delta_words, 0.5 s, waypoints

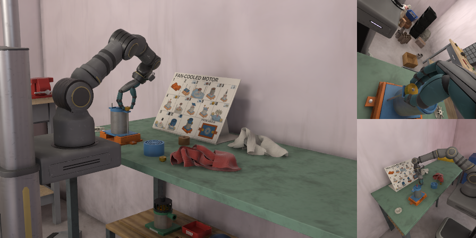R -211 307 1775, 1 100 0, -98 1 -20, 21, tips 13 22 105, 20 56 105, 5 56 106. Base. Camera 463, 0 20 98, 100 -1 0

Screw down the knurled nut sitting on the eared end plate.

R right 0 cw 47 close 18t502513496i499494499m500493497 B500500500
